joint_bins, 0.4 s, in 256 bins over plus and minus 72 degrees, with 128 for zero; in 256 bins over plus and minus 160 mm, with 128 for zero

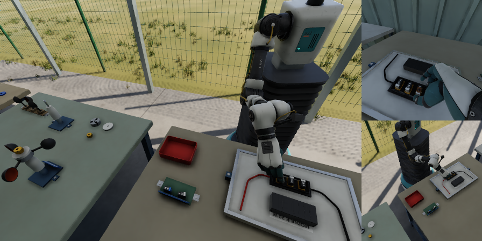R joints 28 10 98 20 -76 33, 607 -227 871, 18 48 -86, 94 -34 0, 27, tips 15 17 125, 15 76 126, 6 43 74, -10 40 67, -21 39 60. Torso joints 301. Base. Camera 937 -531 1442, -73 -9 -68, -5 100 -7

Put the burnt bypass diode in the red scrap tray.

126 127 126 128 132 127 68 128 128 128 128 128 128 129 128 128 128 129 127 128 129 128 128 128 128 128
